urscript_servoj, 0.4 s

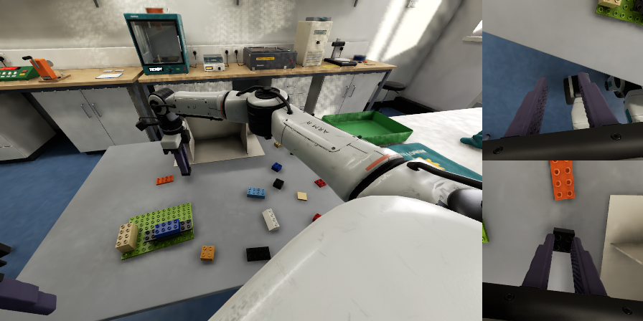R joints 91 15 -98 46 -84 85 -24, 625 -168 58, 1 -1 -100, 81 -58 1, 25. L joints 121 49 -110 124 -71 82 -110, 361 189 152, 0 -1 -100, 0 -100 1, 45. Torso joints 293. Base. Head -39 41. Camera 136 -53 490, 59 -47 -66, -63 -78 0
servoj([1.5913, 0.2599, -1.7166, 0.8017, -1.4680, 1.4785, -0.4126]) # right
rq_move(206) # right
servoj([2.1117, 0.8571, -1.9257, 2.1579, -1.2423, 1.4351, -1.9258]) # left
rq_move(166) # left
set_torso([0.293])
set_base([0.000, 0.000, 0.0000])
set_head([-0.6787, 0.7196])

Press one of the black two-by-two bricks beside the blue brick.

servoj([1.7031, 0.4309, -1.7346, 1.3775, -1.4356, 1.4894, -0.1322]) # right
rq_move(255) # right
servoj([2.1166, 0.8568, -1.9220, 2.1554, -1.2356, 1.4406, -1.9274]) # left
set_torso([0.290])
set_base([0.000, 0.000, 0.0003])
